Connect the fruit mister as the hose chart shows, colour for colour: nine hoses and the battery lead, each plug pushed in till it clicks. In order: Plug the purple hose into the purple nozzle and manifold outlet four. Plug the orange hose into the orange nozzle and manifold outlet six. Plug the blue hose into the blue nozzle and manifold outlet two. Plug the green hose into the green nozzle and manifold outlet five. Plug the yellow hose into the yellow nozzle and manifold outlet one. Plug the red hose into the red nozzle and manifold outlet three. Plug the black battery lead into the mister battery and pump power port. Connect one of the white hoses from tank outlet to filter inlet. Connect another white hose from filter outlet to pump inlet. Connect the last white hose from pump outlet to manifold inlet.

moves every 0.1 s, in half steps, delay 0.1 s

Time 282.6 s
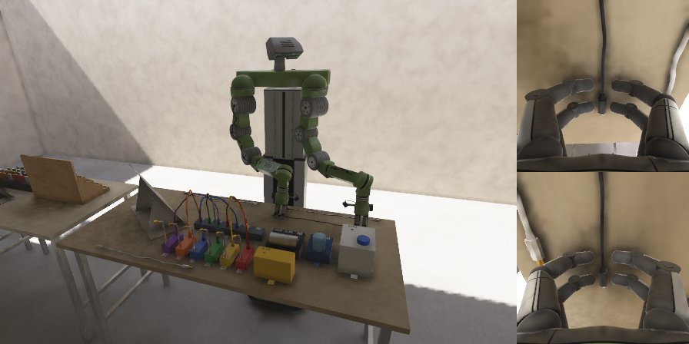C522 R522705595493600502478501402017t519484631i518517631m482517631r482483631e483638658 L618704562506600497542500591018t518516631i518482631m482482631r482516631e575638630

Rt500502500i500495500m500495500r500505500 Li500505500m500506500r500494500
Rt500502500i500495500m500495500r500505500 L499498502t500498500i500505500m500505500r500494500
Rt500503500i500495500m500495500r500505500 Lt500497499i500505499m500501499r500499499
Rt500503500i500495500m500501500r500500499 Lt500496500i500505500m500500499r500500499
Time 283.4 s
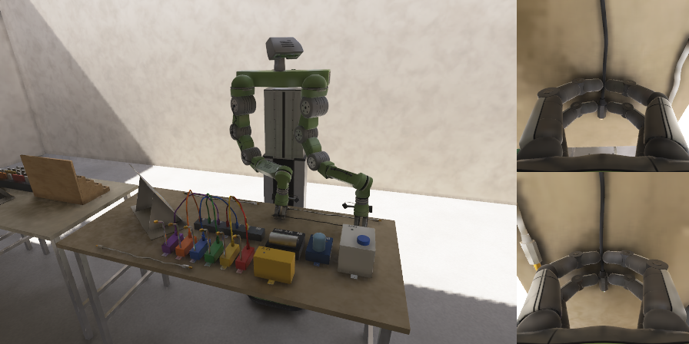C522 R522705595494600502478500402001t519491631i518507631m482515630r482485630e483639658 L618705562506600497542500591000t518509631i518493631m482485631r482514631e575638630

Rt500504500i500495500 Lt500496499
Rt500500499i500498499m500499500r500501500 Lt500500499i500502498m500501499r500498499
Rt500507495i500488492m500488494r500512494 Lt500492494i500513491m500513493r500487493
Rt500514489i500478483m500478486r500522486 Lt500485488i500523482m500523485r500477485
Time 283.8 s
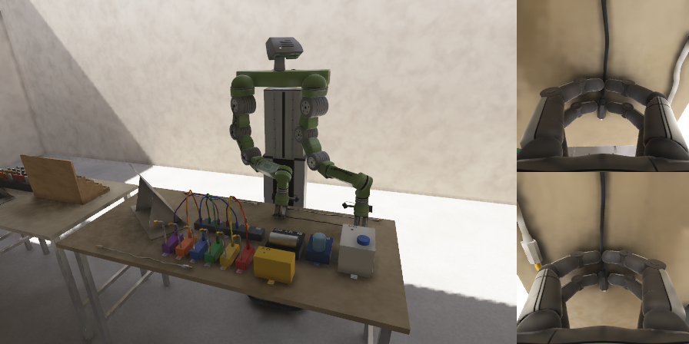C522 R522705595494600502478500402000t519491631i518506631m482513630r482487630e483639658 L618705562506600497542500591000t518509631i518494631m482486630r482512630e575638630

Rt500519485i500473476m500473479r500527479 Lt500480484i500528475m500528479r500472478
Rt500518486i500474477m500474480r500526480 Li500527476r500473479
Rt500516488i500476480m500474481 Lt501482486i500527477
Rr500526481
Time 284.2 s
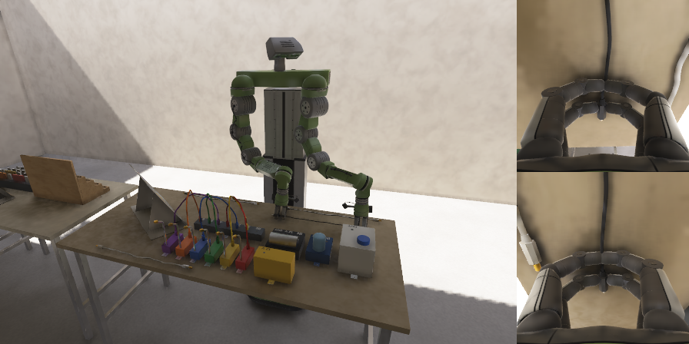C522 R522705595494600502478500402000t519495628i518503628m482512629r482488629e483639658 L618705562506600497542500591000t518507630i518495630m482487630r482511630e575638630

hold
Li500525479
hold
Ri500475479
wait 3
Lt499483487
hold
hold
R502484501 L493478503i500526478m500528480
R504468498 L486456503
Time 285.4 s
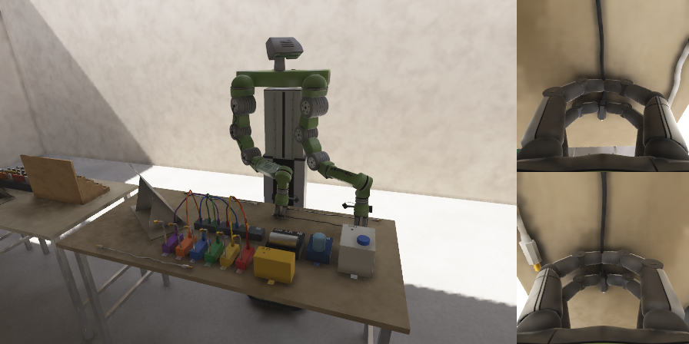C522 R522705595494600502478500402000t519494629i518504629m482512629r482488629e483638658 L618705562506600497542500591000t519506630i518496630m482487630r482511630e575638630

R504452493 L476434497
R502444492 L465424488
R494434487r500527481 L448416471
R481426481 L434412455
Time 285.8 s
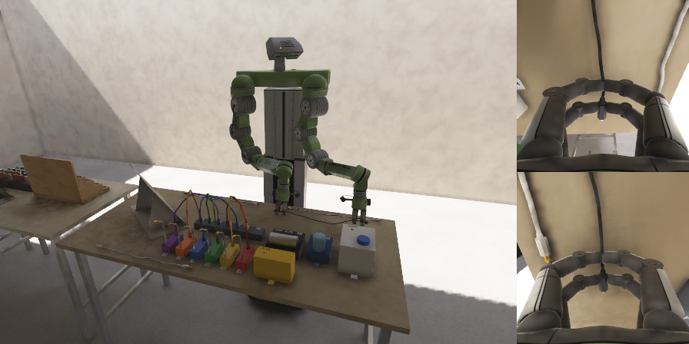C522 R523695593494600501478500402000t519494629i518504629m482512629r482488629e484635656 L613691560507600496542501591000t519506630i518496630m482488630r482511630e574634630

R465420476 L423414442
R452418478 L417422433
R448416478e496480484 L412434425
R450414474e496466479 L410446422498500503500e496480460
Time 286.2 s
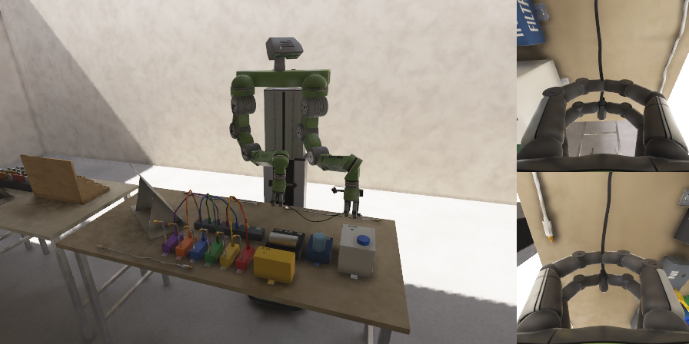C522 R515678588494600501478500402000t519494629i518504629m482512629r482488629e483630654 L597675547507600497542500591000t519506630i518496630m482488630r482511630e573626620

R453412469500502500500 L416458426485492517500
R457414467500506496500 L424468433471480532500
R459416463500514488500 L433476445463472538500
R458416458497522482500 L439478451457468540500
